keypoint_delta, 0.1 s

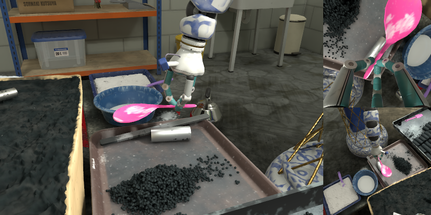R 41 338 697, -21 98 -5, -26 -1 97, 3, tips 0 -15 146, 5 4 146, -6 4 144. Camera 454, 0 45 89, 100 0 0

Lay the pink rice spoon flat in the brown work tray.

R519534460495500504500500496t500515492i484489487m516490488
